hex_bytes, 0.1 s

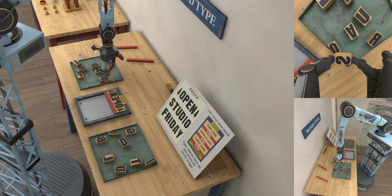R -159 1197 1429, 1 100 3, 35 -4 94, 48, tips 0 -37 176, 30 116 164, 0 34 178, -30 117 163. Base. Camera 2139, 4 71 71, 100 -5 0

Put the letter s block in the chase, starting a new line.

78B6F97F78118028D3C89800800800800800800800800800800800800800800800
